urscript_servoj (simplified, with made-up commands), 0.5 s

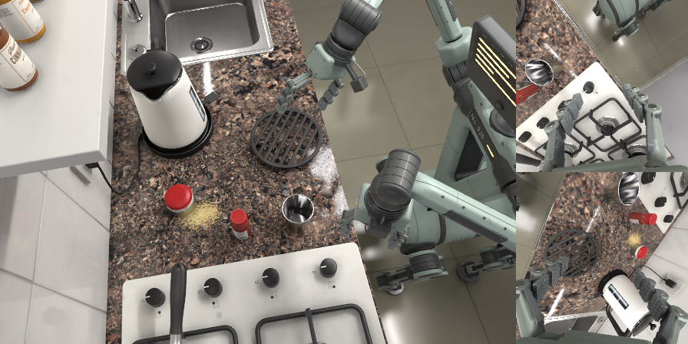R joints 151 26 -118 87 -55 77 -57, 572 -73 212, 46 12 -88, 83 30 48, 114. L joints 152 36 -126 80 -45 105 -82, 500 240 190, 0 0 -100, -90 44 0, 78. Torso joints 231. Camera 700 476 940, -1 -49 -87, -99 15 -7
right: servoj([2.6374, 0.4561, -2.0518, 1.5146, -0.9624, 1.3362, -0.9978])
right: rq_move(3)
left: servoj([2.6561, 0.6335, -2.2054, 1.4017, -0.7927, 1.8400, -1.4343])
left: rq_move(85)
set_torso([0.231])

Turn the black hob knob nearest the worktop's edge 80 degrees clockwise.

right: servoj([2.4947, 0.3900, -2.1917, 1.5804, -1.3508, 0.8284, 0.0331])
right: rq_move(36)
left: servoj([2.5509, 0.6215, -2.2310, 1.3701, -0.8439, 1.7437, -0.7471])
left: rq_move(122)
